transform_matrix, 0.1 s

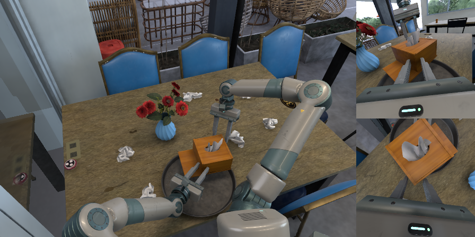R 278 -550 125, -6 34 -94, 99 -12 -11, 52. L 297 -360 116, -11 -95 -28, -99 12 0, 35. Camera 128 227 1055, 30 -63 -72, -90 -43 -1
right matrix: 0.153 0.987 -0.059 0.278 0.932 -0.124 0.339 -0.550 0.327 -0.107 -0.939 0.125; gripper: 0.052
left matrix: -0.031 -0.993 -0.114 0.297 -0.276 0.118 -0.954 -0.360 0.961 0.002 -0.278 0.116; gripper: 0.035

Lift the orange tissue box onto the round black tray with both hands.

right matrix: 0.105 0.991 -0.078 0.273 0.921 -0.067 0.384 -0.474 0.375 -0.112 -0.920 0.113; gripper: 0.044
left matrix: -0.016 -0.998 -0.064 0.281 -0.278 0.066 -0.958 -0.303 0.960 0.003 -0.279 0.104; gripper: 0.026
